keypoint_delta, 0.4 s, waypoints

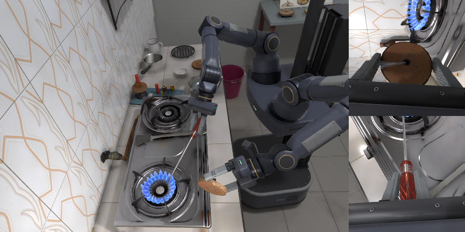R 7 736 688, -33 78 -54, -86 0 52, 25. L 49 705 415, -93 35 -13, 35 94 2, 92. Base. Camera 932, -8 69 72, 99 11 0

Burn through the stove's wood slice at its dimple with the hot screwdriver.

R500499501478499512520499486 L500500500496491501502510501 B500500500
